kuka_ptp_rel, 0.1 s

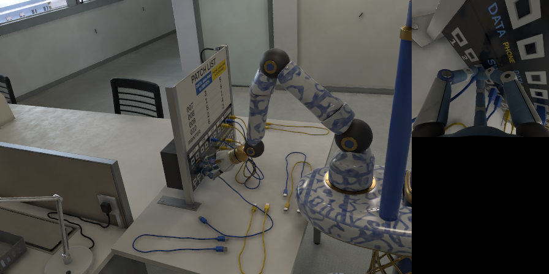R joints 8 43 6 129 0 -50 55, 606 -18 96, 84 -1 -54, 26 -87 43, 4, tips 0 -14 145, 1 1 139, -13 8 145. Torso joints 563. Base. Camera -5 1121 938, 41 -78 -47, -91 -40 -12

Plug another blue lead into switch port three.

PTP_REL {A1 0.02, A2 -0.11, A3 0.01, A4 0.37, A5 -0.01, A6 -0.29, A7 0.00}
GRIP(5.5)
SET_index({index_x 0.1, index_y 1.0, index_z -0.1})
SET_middle({middle_x -1.2, middle_y 0.2, middle_z -0.9})
